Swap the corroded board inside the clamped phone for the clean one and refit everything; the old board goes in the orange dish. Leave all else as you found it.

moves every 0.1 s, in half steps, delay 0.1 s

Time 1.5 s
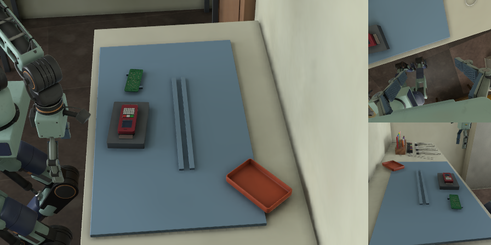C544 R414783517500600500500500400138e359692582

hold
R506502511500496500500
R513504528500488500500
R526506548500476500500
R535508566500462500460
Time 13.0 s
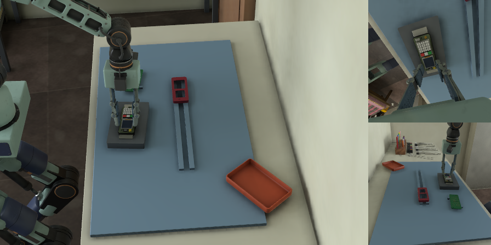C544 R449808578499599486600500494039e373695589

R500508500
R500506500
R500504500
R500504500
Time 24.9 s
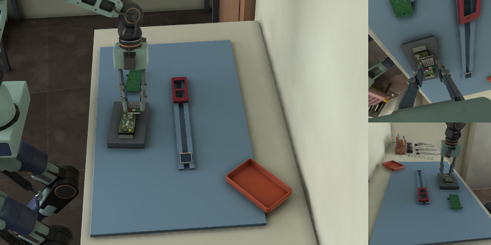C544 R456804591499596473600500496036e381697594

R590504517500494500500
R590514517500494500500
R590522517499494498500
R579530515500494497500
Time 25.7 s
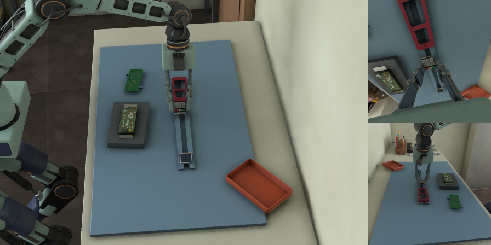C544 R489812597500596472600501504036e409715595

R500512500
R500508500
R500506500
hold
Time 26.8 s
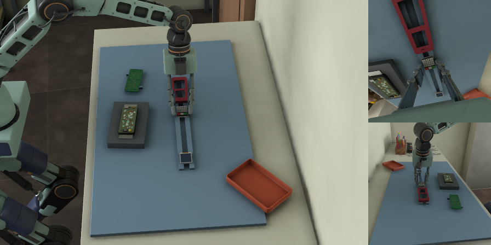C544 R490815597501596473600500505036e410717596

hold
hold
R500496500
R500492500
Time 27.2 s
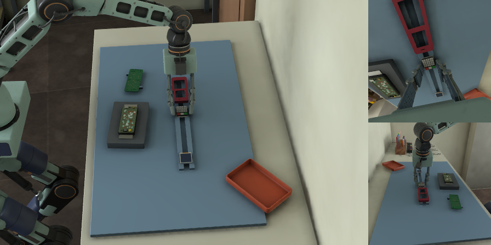C544 R490815597501596473600500505041e410717596

R500486500
R498482501
R490474497
R477466492503502500513
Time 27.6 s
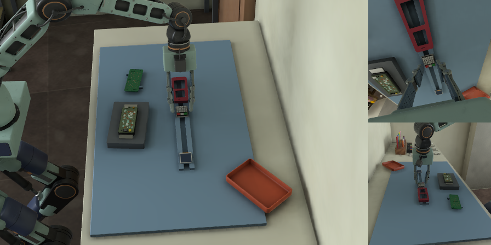C544 R490812597501596473600500505041e409716596

R454466485506506501500
R433472478507506500500
R421478475507506500500
R412484473508506501500
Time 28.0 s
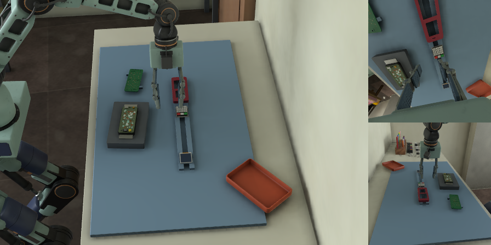C544 R478805594501597476600499502054e400708593

R411492472507506502500
R413498471507506502500
R421504475508506501500
R432506479508506501500
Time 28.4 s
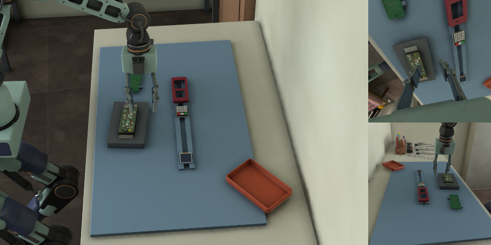C544 R459804588501598482600499497054e382698590

R451510485
R470512490504504502500
R486508495
hold
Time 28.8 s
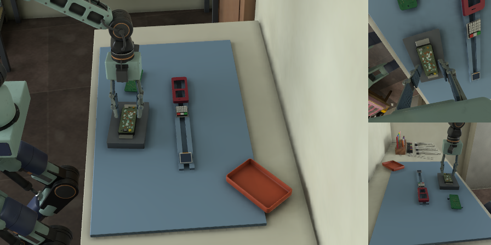C544 R450806585500599486600499494054e373695590

hold
hold
R500508500
R500514500
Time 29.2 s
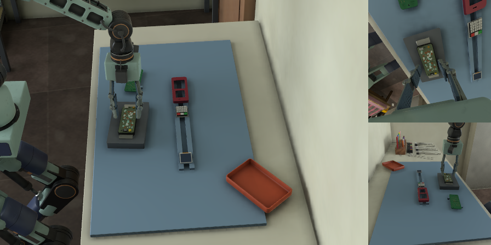C544 R450806585499599486600500494054e373695590

R502514499
R502510499
R500508500
R498508501
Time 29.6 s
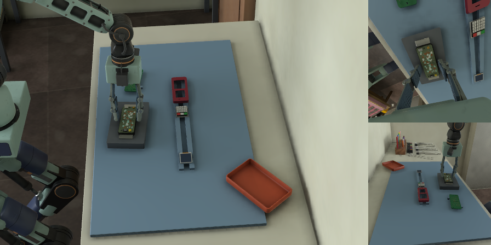C544 R450809585499599486600500494054e375695590

hold
R500504500
hold
hold
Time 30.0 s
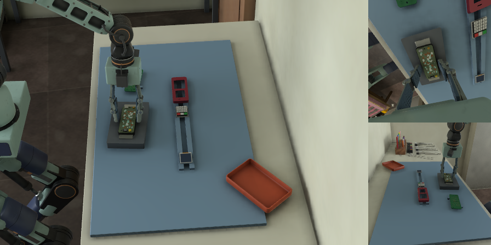C544 R450810585499599486600500494054e375696590

R500500500500500500487
hold
hold
hold
hold
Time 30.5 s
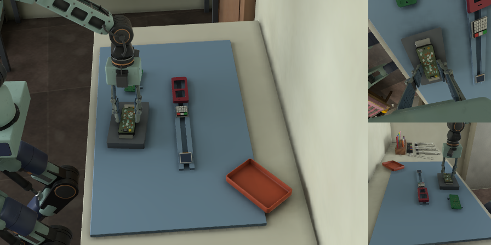C544 R450810585499599486600500494045e375696590

hold
R500500500500500500495
hold
hold
hold
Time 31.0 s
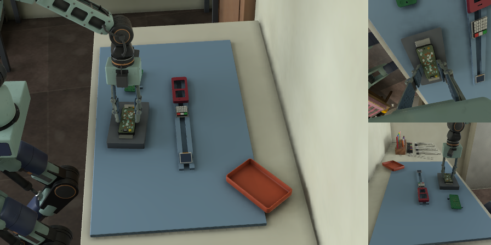C544 R450810585499599486600500494044e375696590

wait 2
R500498500
R500492500
R500488500
R500486500
R503484500
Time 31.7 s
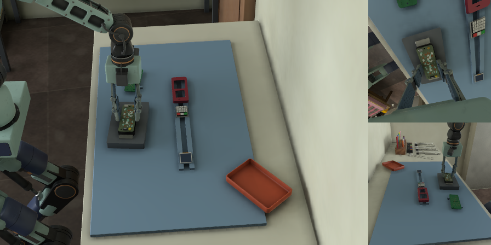C544 R450809585499599486600500494044e375695590

R515482496
R531480491500498500500
R554486485498496501500
R574492479500494500500
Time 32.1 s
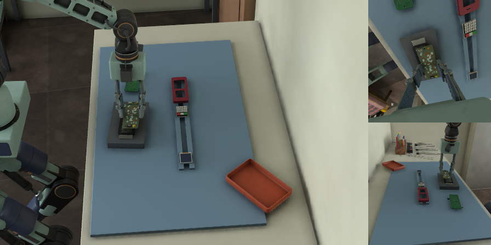C544 R454805584499599486600500495044e376696589

R589498475500494500500
R594504472499494498500
R596512475499494498500
R592520476500494497500
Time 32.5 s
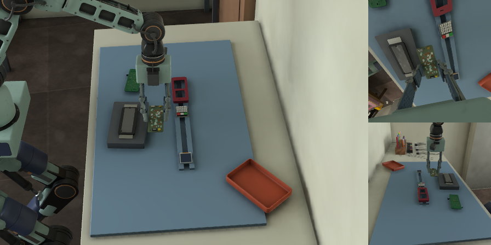C544 R474805578499599486600501499044e390703585

R580530477500494497500
R566538481500494497500
R542538489499494498500
R521532494
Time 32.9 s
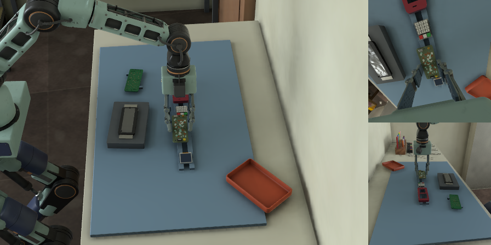C544 R490811573499599486600501504044e405714582

R507520500
R500512500
R500508500
R500506500
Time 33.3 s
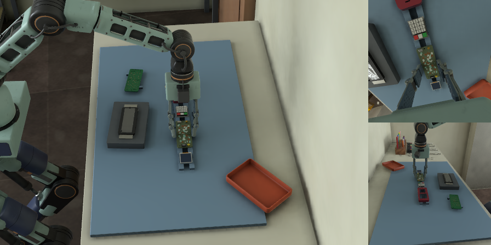C544 R491816573500599486600501505044e409717582

R500504500
R498504501
R498504501500500500500
hold
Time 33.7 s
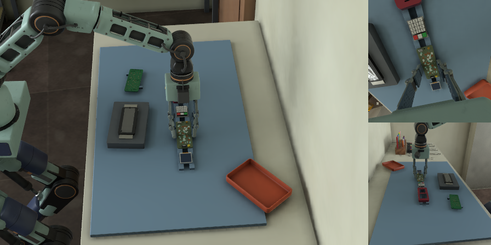C544 R491816573501599486600500505044e409717581

hold
R500502500
R500502500500500500510
R501502502500500500507
hold
R500498500
